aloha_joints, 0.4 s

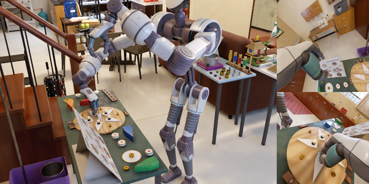R joints 59 58 -65 90 104 -63 -73, 602 -305 849, 0 -1 -100, -1 100 -1, 9, tips 22 44 152, 31 71 155, 6 76 155. L joints 100 26 -58 103 58 -108 62, 693 6 1371, -1 0 -100, -100 0 1, 50, tips 22 -23 153, 30 -93 155, 6 -93 154. Torso joints 547. Camera 1436 1262 1819, -56 -70 -43, -77 64 -3
[1.745, 0.447, -1.011, 1.794, 1.011, -1.880, 1.086, 0.42, 0.022, -0.023, 0.153, 0.030, -0.093, 0.155, 0.006, -0.093, 0.154, 1.026, 1.013, -1.131, 1.576, 1.811, -1.107, -1.277, 0.08, 0.022, 0.044, 0.152, 0.031, 0.071, 0.155, 0.006, 0.076, 0.155, 0.547]

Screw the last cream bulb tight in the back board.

[1.743, 0.445, -1.014, 1.791, 1.009, -1.879, 1.085, 0.43, 0.022, -0.022, 0.154, 0.030, -0.094, 0.155, 0.006, -0.093, 0.155, 0.960, 1.130, -1.159, 1.764, 1.526, -0.718, -0.575, 0.00, 0.023, 0.053, 0.150, 0.030, 0.063, 0.152, 0.006, 0.070, 0.153, 0.547]
